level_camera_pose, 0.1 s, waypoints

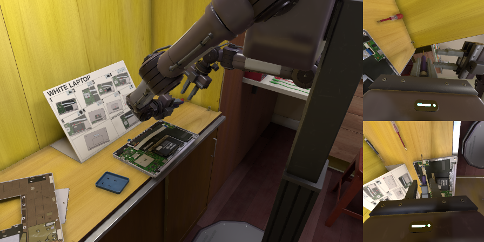R 50 549 1082, -42 91 5, 68 35 -65, 32. L 10 583 1057, 62 24 75, 41 -91 -5, 15. Base. Camera 1501, 3 54 84, 100 -5 0
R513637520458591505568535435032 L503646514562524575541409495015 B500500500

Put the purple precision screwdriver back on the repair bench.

R513637520459591506568535435032 L502646514562524575541409495000
